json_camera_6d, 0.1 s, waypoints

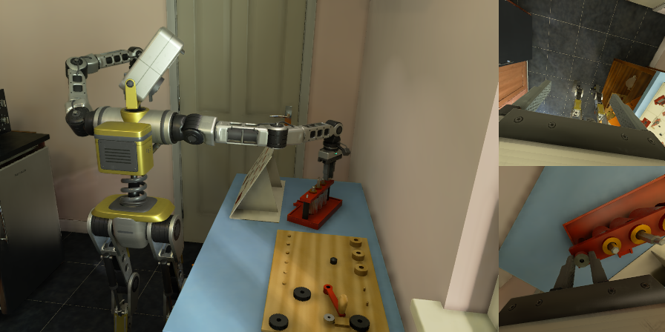R 333 43 1723, -3 94 35, -69 24 -69, 26. L -533 -326 1966, -3 94 35, 99 8 -13, 110. Base. Camera 1626, 3 -94 -35
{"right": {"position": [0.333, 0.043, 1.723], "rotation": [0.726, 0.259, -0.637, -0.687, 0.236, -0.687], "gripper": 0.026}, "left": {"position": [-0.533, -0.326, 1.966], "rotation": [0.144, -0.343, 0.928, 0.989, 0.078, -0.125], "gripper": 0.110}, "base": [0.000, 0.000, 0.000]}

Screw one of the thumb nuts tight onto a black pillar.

{"right": {"position": [0.332, 0.042, 1.723], "rotation": [0.610, 0.293, -0.737, -0.792, 0.193, -0.579], "gripper": 0.019}, "left": {"position": [-0.532, -0.326, 1.967], "rotation": [0.144, -0.343, 0.928, 0.989, 0.077, -0.125], "gripper": 0.110}, "base": [0.000, 0.000, 0.000]}
